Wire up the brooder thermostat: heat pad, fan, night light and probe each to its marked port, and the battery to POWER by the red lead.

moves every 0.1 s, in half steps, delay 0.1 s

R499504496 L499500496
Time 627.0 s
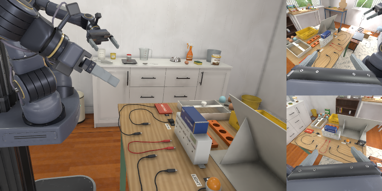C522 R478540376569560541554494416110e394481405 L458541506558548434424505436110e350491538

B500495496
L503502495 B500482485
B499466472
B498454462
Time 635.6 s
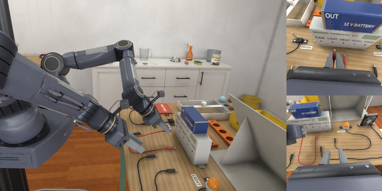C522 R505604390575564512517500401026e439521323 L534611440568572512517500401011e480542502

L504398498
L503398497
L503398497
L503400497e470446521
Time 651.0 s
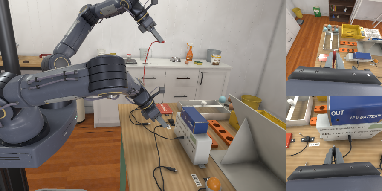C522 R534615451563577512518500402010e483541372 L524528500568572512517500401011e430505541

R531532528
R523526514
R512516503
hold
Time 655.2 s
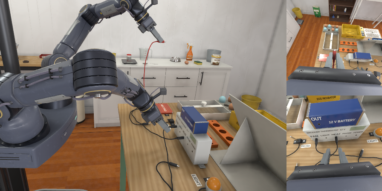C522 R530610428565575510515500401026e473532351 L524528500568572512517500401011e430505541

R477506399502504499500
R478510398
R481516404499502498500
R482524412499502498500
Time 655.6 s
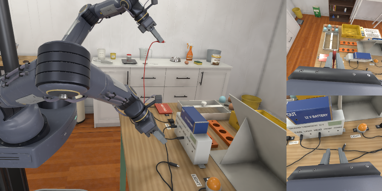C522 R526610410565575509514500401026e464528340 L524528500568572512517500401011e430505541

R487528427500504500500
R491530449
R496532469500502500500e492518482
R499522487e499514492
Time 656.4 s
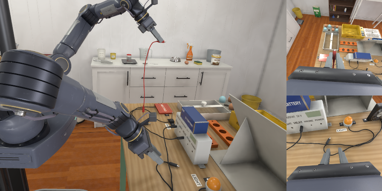C522 R521617393567574508511500401026e455532329 L524528500568572512517500401011e430505541

R518510506500508500500
R533516512500516500500
R539520516500522500500
R539520514500524500500
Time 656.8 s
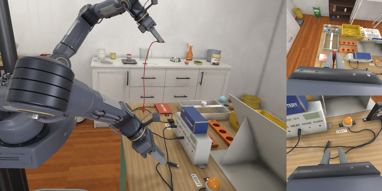C522 R526619395567574502504500400026e459534331 L524528500568572512517500401011e430505541

R537520515499526498500
R537524515499528498500
R535526516500528500500
R532530515500526500500
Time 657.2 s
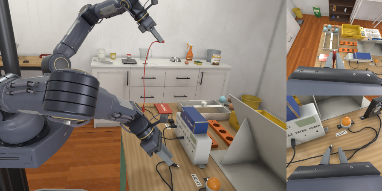C522 R534623399566574487481500402026e471543342 L524528500568572512517500401011e430505541

R525534513499526498500
R516536513500526500500
R505526511500522500500
R494516507500518500500
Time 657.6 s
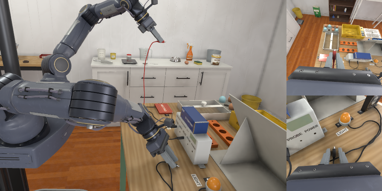C522 R537629402563574476465500406026e477549349 L524528500568572512517500401011e430505541

hold
hold
R499506498500500500500
R500506500500500500474
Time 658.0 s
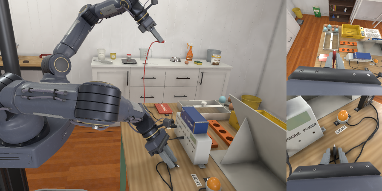C522 R537630402562573472460500408026e479551352 L524528500568572512517500401011e430505541

hold
hold
hold
hold
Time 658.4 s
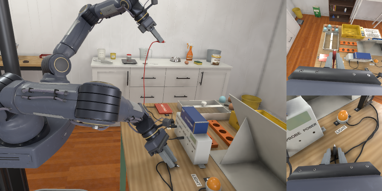C522 R536630403563573472460500408016e479551352 L524528500568572512517500401011e430505541

hold
hold
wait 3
R503482501501490502500
R503458512501478502500
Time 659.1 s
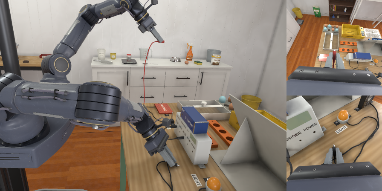C522 R536630403563573473461500408011e479551352 L524528500568572512517500401011e430505541

R500438537500470500500
R499436564500466500500
R500450587500464500500e505470526
R502468601500464500500
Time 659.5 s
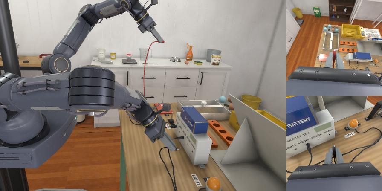C522 R536616413567573488482500402011e476542351 L524528500568572512517500401011e430505541

R505488609502464499500
R508504610502466499500
R512522590502470499500
R518532568500476500500
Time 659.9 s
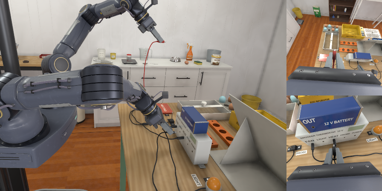C522 R537614436568573505508500400011e480542360 L524528500568572512517500401011e430505541

R521534539500486500500
R519528518
R510518504
hold
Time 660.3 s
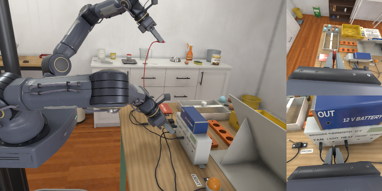C522 R540620443568573511516499401011e483547366 L524528500568572512517500401011e430505541

hold
hold
R511504500
R520504500
R520504500
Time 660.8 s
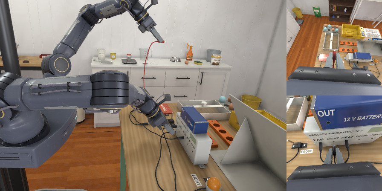C522 R541620444568573511516500401011e483548366 L524528500568572512517500401011e430505541

R518504501
R517502499
R519502498
R523500499
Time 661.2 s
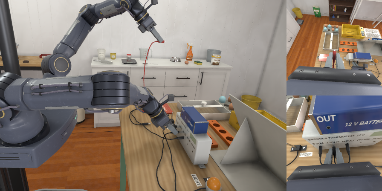C522 R544620444567573511516500401011e484548368 L524528500568572512517500401011e430505541

R525500498
R527500497
R524500496
hold
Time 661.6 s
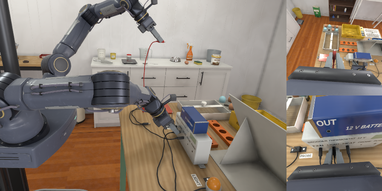C522 R545620445566574511517500401011e484548368 L524528500568572512517500401011e430505541

hold
R516502496
R509504496
R503504497
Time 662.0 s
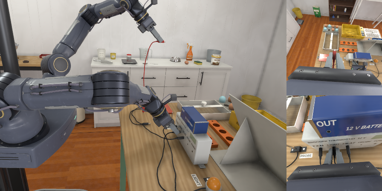C522 R545620445566574511516500401011e484548368 L524528500568572512517500401011e430505541

R501504497
R501504497
hold
hold
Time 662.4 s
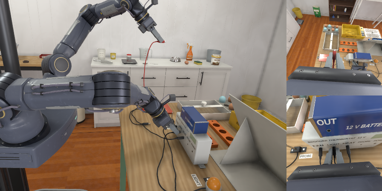C522 R545620445568573511516500401011e484548368 L524528500568572512517500401011e430505541

R501504497
hold
hold
R501504497501500502515
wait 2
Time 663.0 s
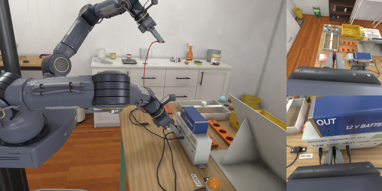C522 R545620445567573511516500401011e484548368 L524528500568572512517500401011e430505541

hold
hold
hold
R494494501e501494506
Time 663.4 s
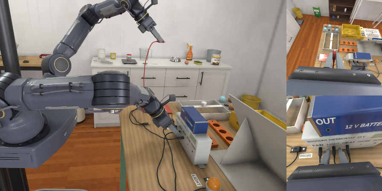C522 R545620444567573511516500401026e484548368 L524528500568572512517500401011e430505541

R477478503
R457466512
R437462527
R428470539500498500500
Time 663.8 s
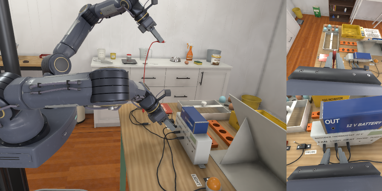C522 R538615447567573511516500401026e483546367 L524528500568572512517500401011e430505541

R423478548
R421488553500498500500
R420494558500498500500
R422502557500498500500e508500575
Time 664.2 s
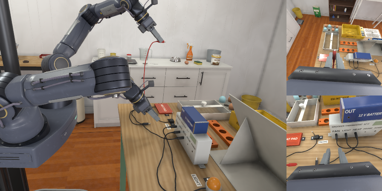C522 R521610457567573512518500402026e483540374 L524528500568572512517500401011e430505541

R423510559500498500500
R430520556500498500500
R441528549500498500500
R457532536500498500500
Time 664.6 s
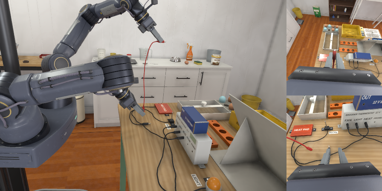C522 R504613471568572513519500402026e485543391 L524528500568572512517500401011e430504541

R472534521500498500500
R489528509
R498516501
R502506499
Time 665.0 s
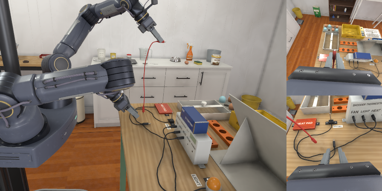C522 R499618474568572514520500402026e485546396 L524528500568572512517500401011e430504541

hold
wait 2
R520512502
R537524506
R549536507500498500500
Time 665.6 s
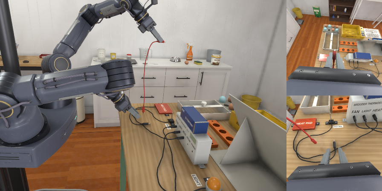C522 R502619475568572514520500402026e485546396 L524528500568572512517500401011e430504541

R546542506
R536542504
R525538502502500499500
R513528501
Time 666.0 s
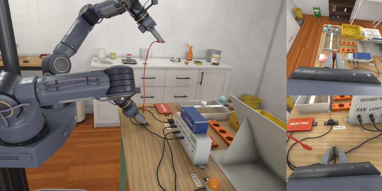C522 R510627477568572514521499402026e486551397 L524528500568572512517500401011e430504541

R508520499
hold
hold
R502504499
R502504499500500500474
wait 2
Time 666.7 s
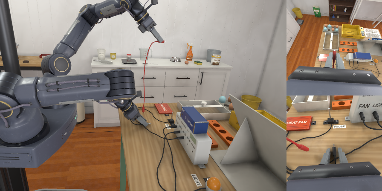C522 R511630477568572515521500402026e486554397 L524528500568572512517500401011e430504541

hold
hold
hold
hold
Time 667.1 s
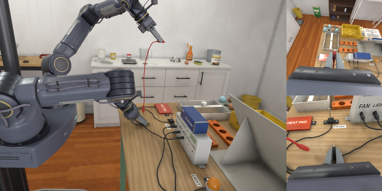C522 R511630477568572515521500402010e486554398 L524528500568572512517500401011e430504541

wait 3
R507480491 L502502480
R511458480 L501502461
R520442459501502502500e497458462 L496502441
R529444435 L494502431
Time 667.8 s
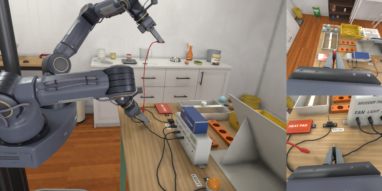C522 R512624474568572515521500402010e486551395 L523528495569572512517500401011e431504539

R540452416500502500500 L492502421
R544466410500502500500 L493504418
R548478403500502500500 L494504424
R551486400500502500500 L495502437
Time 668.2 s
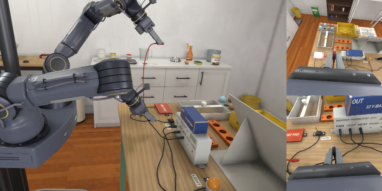C522 R520614457568572514520500402010e484542378 L521528479568572512517500401011e437502532

R551494400500504500500e478482427 L497502451
R554502401 L499502461
R556512402 L501502467e501498497
R558520406500502500500 L499502468
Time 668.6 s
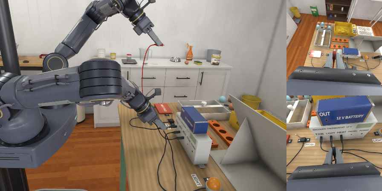C522 R531612436568572512518500402010e479539359 L520528469568572512517500401011e442501526

R554526423 L499502468
R547532441 L500502470
R535532465 L500502470
R524528485 L500502470
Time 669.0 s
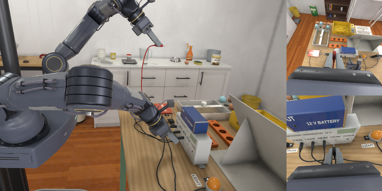C522 R542618421568572512517500401010e475542349 L519528462568572512517500401011e447501521

R513516495 L499502468
L499504468
L500502474
L500502480
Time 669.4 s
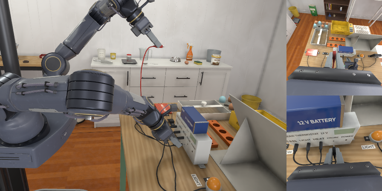C522 R543620420568572512517500401010e476543349 L518528457568572512517500401011e449501517

R502504499 L503502486
L503502492
hold
hold
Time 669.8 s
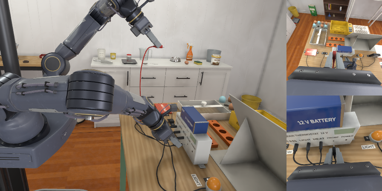C522 R543620420568572512517500401010e476543349 L518528455568572512517500401011e450501516

hold
hold
hold
R511504500500502500500
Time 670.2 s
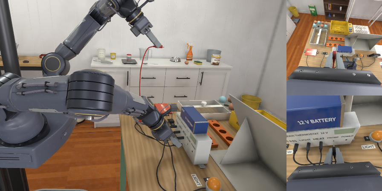C522 R543620420568572512517500401010e476543349 L518528455568572512517500401011e450501516

R520504500
R522504501
R518502501
R515502500
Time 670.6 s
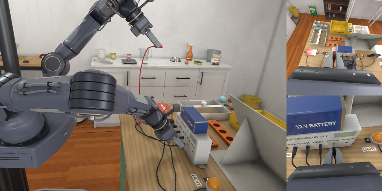C522 R547620421568572511516500401010e477544351 L518528455568572512517500401011e450501516

R517502499
R519502498
R523502497
R523502497
